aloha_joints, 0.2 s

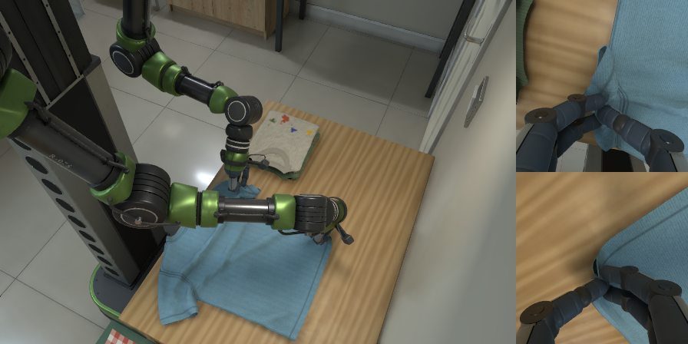R joints -28 22 60 36 -50 130, 564 107 819, -1 11 -99, -45 -89 -10, 0, tips 0 -3 140, 12 7 144, -12 7 144. L joints -6 -27 118 38 -82 101, 295 135 841, 0 2 -100, 13 -99 -2, 0, tips 0 4 141, 12 -5 144, -12 -6 144. Torso joints 706. Base. Camera 642 -437 1805, -26 53 -81, 90 44 -1
[-0.105, -0.475, 2.064, 0.658, -1.435, 1.763, 0.00, 0.000, 0.004, 0.141, 0.012, -0.005, 0.144, -0.012, -0.006, 0.144, -0.487, 0.388, 1.054, 0.626, -0.867, 2.277, 0.00, 0.000, -0.003, 0.140, 0.012, 0.007, 0.144, -0.012, 0.007, 0.144, 0.706, 0.000, 0.000, 0.000]

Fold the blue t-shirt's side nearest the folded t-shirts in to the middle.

[-0.186, -0.464, 2.112, 0.635, -1.442, 1.870, 0.00, 0.000, -0.017, 0.128, 0.012, 0.012, 0.135, -0.012, 0.012, 0.135, -0.445, 0.381, 1.077, 0.721, -0.905, 2.195, 0.00, 0.000, 0.016, 0.128, 0.012, -0.012, 0.134, -0.012, -0.011, 0.135, 0.706, 0.000, 0.000, 0.000]
